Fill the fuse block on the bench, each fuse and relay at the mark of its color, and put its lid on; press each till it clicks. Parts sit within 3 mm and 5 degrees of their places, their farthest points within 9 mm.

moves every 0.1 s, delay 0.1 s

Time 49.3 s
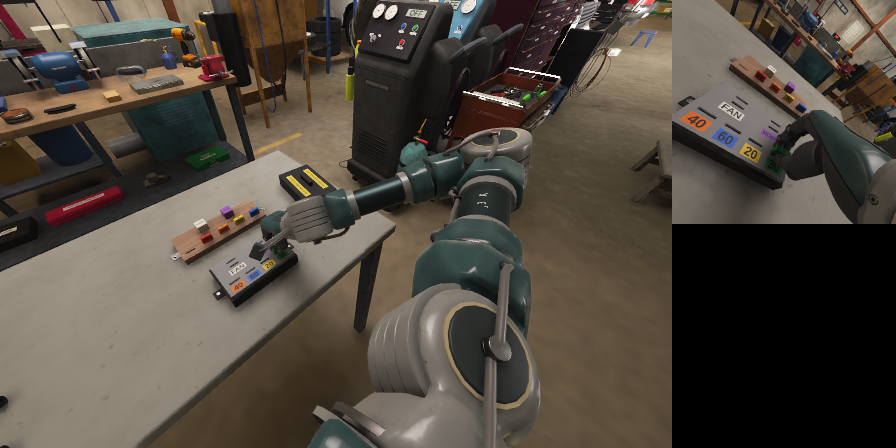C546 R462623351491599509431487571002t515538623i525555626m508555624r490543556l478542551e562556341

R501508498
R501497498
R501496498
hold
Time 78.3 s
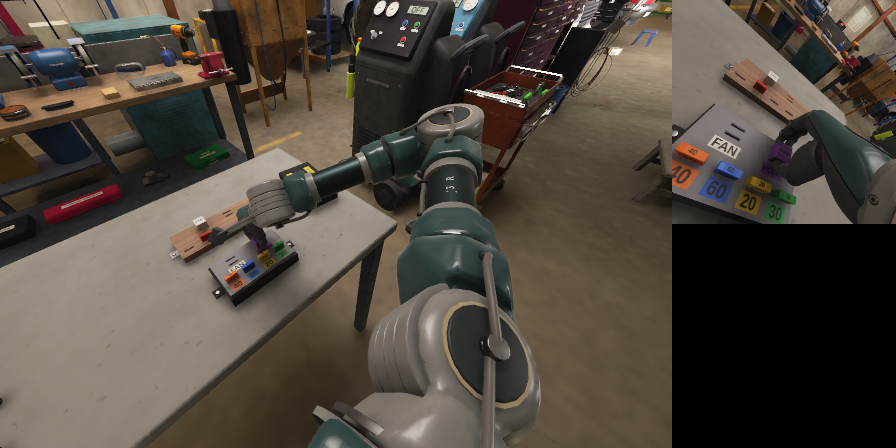C546 R449619355499600507433494574022t514528624i524565625m506565625r490542556l478541551e546550347

R501499498
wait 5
R501498498
hold
hold
hold
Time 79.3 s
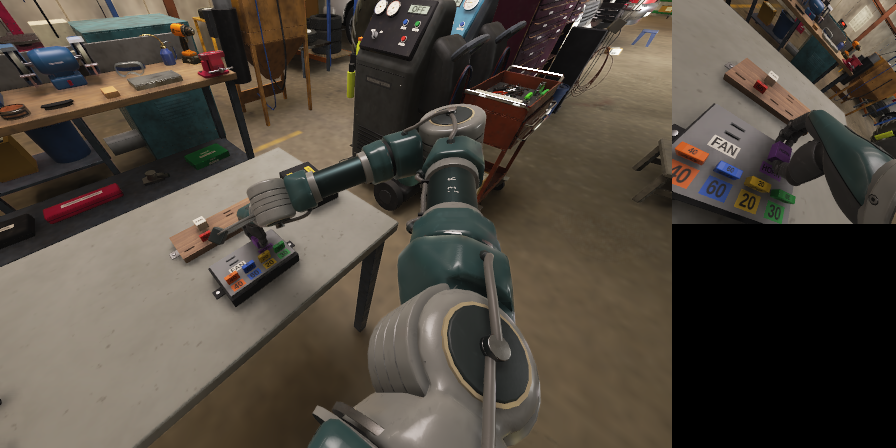C546 R450619354499600507433494574023t514528624i524565626m506566626r490542556l478541551e546550347

R500499498t501515496i498492498m500492498
Rt500499500i500499500m500499500
Ri500501500m500501500
R500498499t500499500i500501500m500501500
R500489499t500499500i500502500m500502500
R496480500t500498500i500502500m500502500
R482477506t501495499i500505499m500504499r500500503l500500502
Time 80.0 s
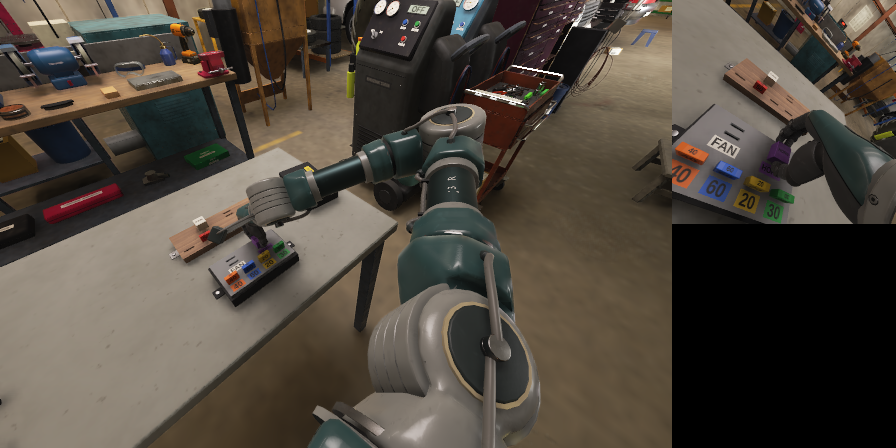C546 R449616354499600507433494574028t514525625i524568626m506569626r490542556l478541551e546549347

R466481514i500503499m500502499r500499504l500499503e468484507
R455489518500499500500t500498500m500501500r501497505l501497504
R451495520499499501500i499500500r500499506l501498505
R451499520499499501500l500500503
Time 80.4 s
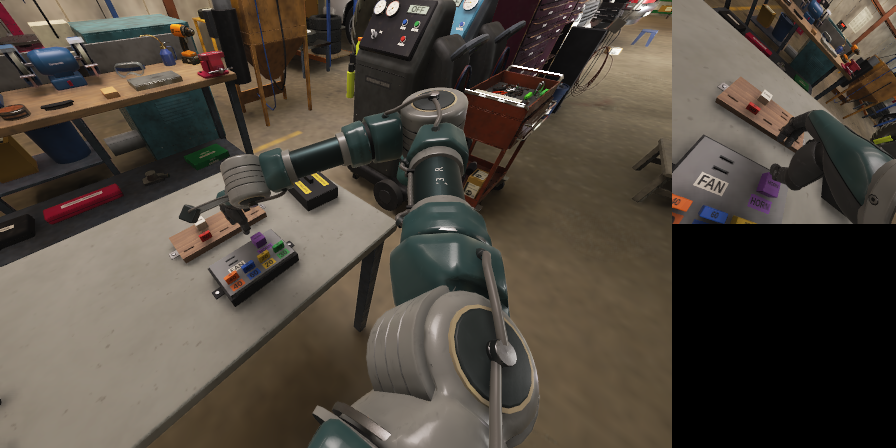C546 R435610361499600506432495573035t515521624i524571625m506571625r490540561l478539555e530544350

R452500520499499502500t500501500r500501503l500501503
R451502519499498502500r500500502l500500502
R453506519
R460517515e458507496
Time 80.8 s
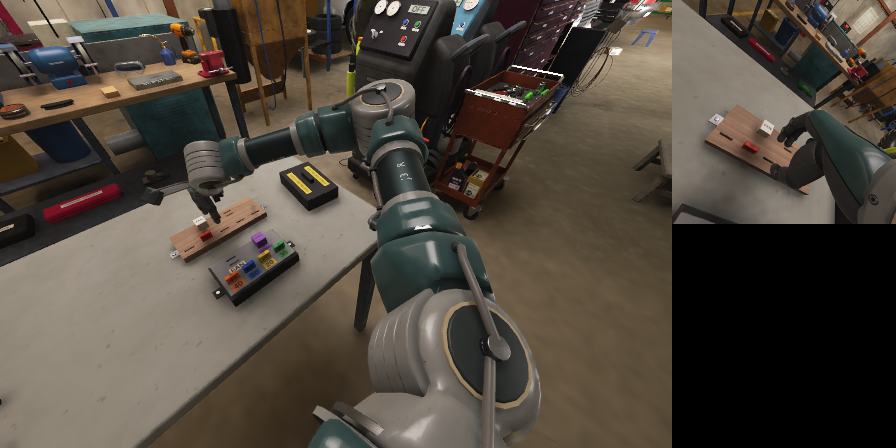C546 R414611370497600504431496572034t515522624i523571625m506571625r490540565l478539559e511543349

R471527511e466512496
R486528506e480512497
R497523501
R501514499
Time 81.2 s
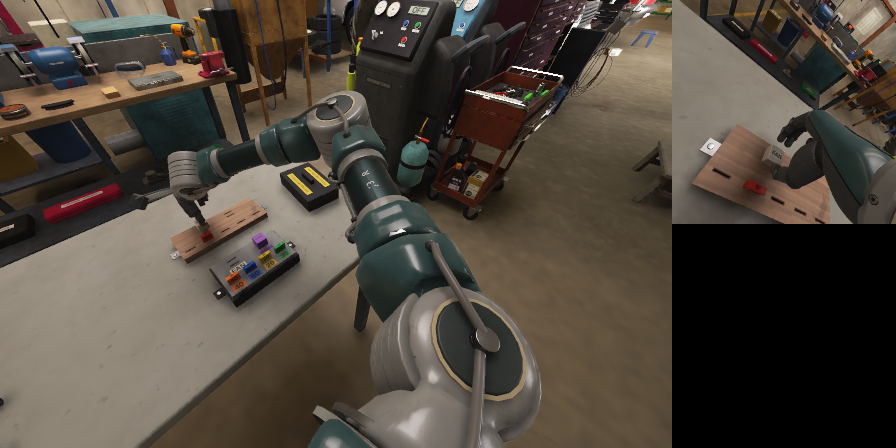C546 R404621374497600504431495572034t515522624i523571625m506571625r490540566l478539559e501547348

R501506499500500501500
hold
R501500499
hold
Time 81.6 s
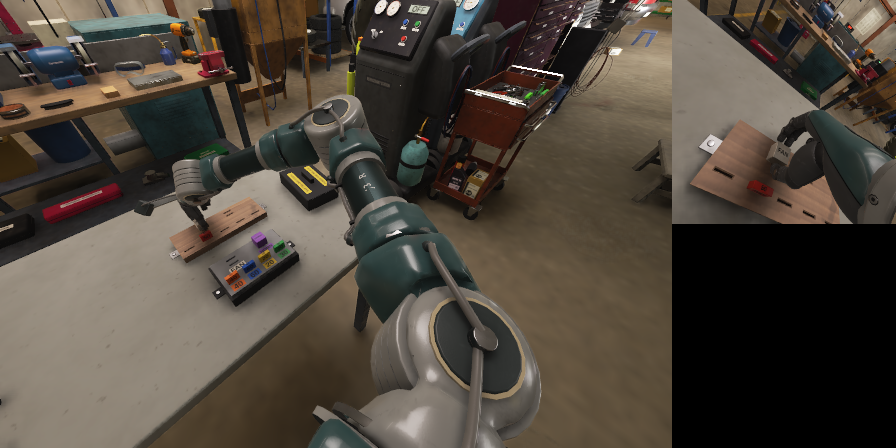C546 R404623374496600504431495572034t515522624i523571625m506571625r490540566l478539559e501548348

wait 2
R500500498501500500500t500504500i500496500m500495500
hold
Rt500504500i500496500m500494500
R500499498t500504500i500496500m500494500
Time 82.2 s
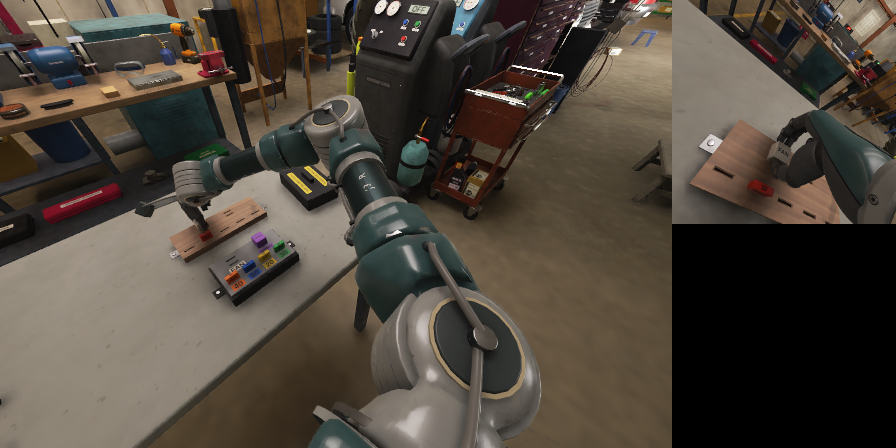C546 R403624374496600505431494572027t515525624i523568625m506567626r490540566l478539559e501548348

Rt500499500i500496500m500499499
R500497498t500501500i501500500m500498499
R500489498t501512497i500496498m500493497r500500499l501500499
R501478498t502524493i499491497m499488496r500500497l501500497
